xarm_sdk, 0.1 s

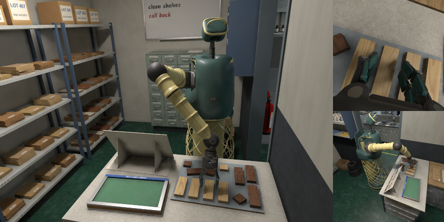R 813 -78 65, 42 -7 -90, -17 -99 0, 64. Base. Camera 1777 -174 860, -93 -10 -36, -9 99 -5
arm.set_servo_cartesian([813.0, -78.1, 64.7, 179.8, -25.2, -9.6])
arm.set_gripper_position(484)
base.move(0.0, 0.0, 0.0)

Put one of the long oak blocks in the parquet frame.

arm.set_servo_cartesian([812.2, -78.6, 52.5, 180.0, -25.7, -9.7])
